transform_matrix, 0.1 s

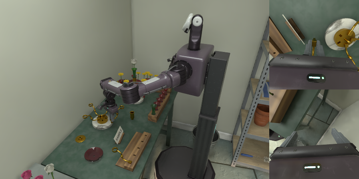R 380 -534 89, 26 27 -93, 71 -71 0, 110. L 473 354 118, 0 1 -100, 95 -32 -1, 13. Base. Camera -219 1188 984, 44 -74 -51, -87 -50 -3
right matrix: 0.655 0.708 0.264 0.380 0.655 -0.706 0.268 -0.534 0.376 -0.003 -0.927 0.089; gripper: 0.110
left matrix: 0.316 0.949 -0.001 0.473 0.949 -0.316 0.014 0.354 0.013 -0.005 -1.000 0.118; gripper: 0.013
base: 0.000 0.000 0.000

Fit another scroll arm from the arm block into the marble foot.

right matrix: 0.655 0.708 0.264 0.379 0.655 -0.706 0.269 -0.534 0.377 -0.003 -0.926 0.090
left matrix: 0.565 0.825 0.002 0.508 0.825 -0.565 0.005 0.334 0.005 -0.001 -1.000 0.117; gripper: 0.007
